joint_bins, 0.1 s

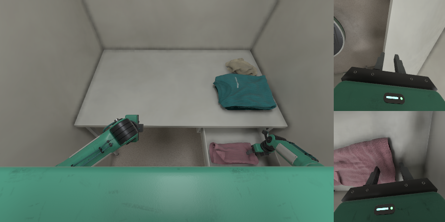R joints 11 45 -38 47 73 -50 -19, 402 -576 675, 0 13 -99, 0 -99 -13, 58. L joints 10 31 -47 130 3 -93 145, 437 144 1011, 53 1 -85, 85 0 53, 28. Torso joints 860. Base. Head 0 57. Camera 123 -2 1637, 54 0 -84, 0 -100 0

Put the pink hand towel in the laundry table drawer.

127 130 128 132 127 127 131 133 128 128 128 128 128 128 128 66 128 128 128 128 128 128
